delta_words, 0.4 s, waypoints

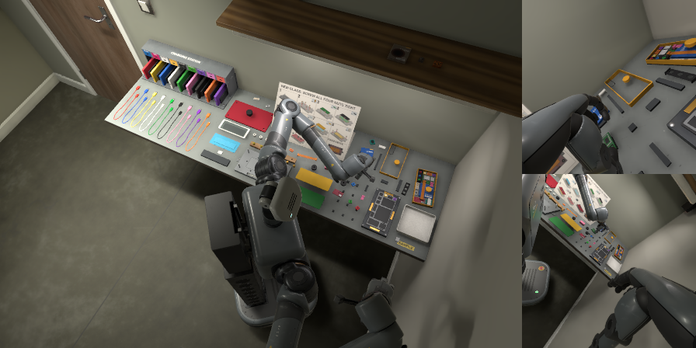R 236 1124 159, 1 97 -24, 50 21 84, 96, tips 17 -13 122, 29 106 123, 6 107 125, -18 107 121. L 352 1456 780, 2 100 0, -59 1 -81, 30, tips 17 -15 108, 27 -78 109, 6 -44 75, -13 -40 66. Base. Camera 2304, -7 88 47, 100 8 0

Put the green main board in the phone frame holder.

R right 0t500500500i500500500r500500500 L left 31 down 31 away 33 tipnear 1 ccw 18 tipleft 1 open 1t500500500i499500500m500500500r500500500 B500500500
